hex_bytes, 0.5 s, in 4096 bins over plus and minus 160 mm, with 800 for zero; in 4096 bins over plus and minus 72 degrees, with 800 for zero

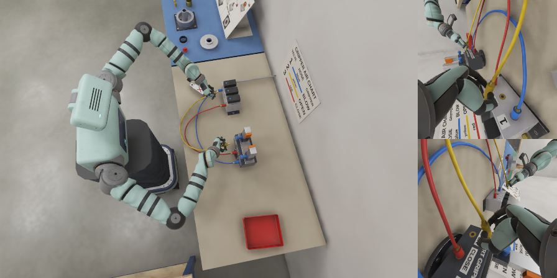R 95 1131 346, 74 66 12, -16 1 99, 5, tips 15 26 90, 15 50 92, 5 38 53. L 37 1132 659, 71 69 14, -19 -1 98, 5, tips 15 -26 90, 15 -49 92, 6 -38 53. Base. Camera 1227, 0 95 32, 100 0 0

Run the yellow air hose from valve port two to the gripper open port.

7F38448057ED7FD7F2FFF7F77D181B7F382781A8007F58157FB7FB80280F801810FFF800800800800800800800800800800800800
